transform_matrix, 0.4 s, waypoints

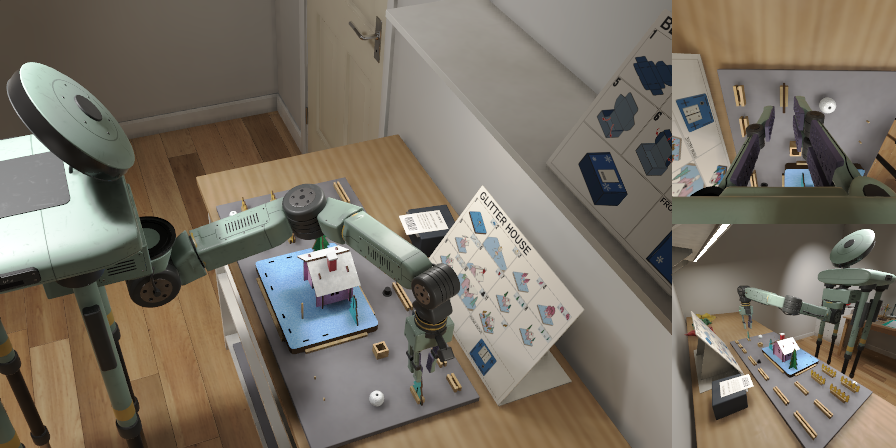R 711 -359 132, 0 0 -100, -100 0 0, 24. Base. Camera 173 -1180 1405, 28 69 -67, 93 -36 2
matrix: -0.001 -1.000 0.000 0.711 -1.000 0.001 -0.002 -0.359 0.002 0.000 -1.000 0.132; gripper: 0.024
base: 0.000 0.000 0.000

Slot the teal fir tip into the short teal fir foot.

matrix: -0.001 -1.000 0.000 0.711 -1.000 0.001 -0.001 -0.359 0.001 0.000 -1.000 0.111; gripper: 0.000
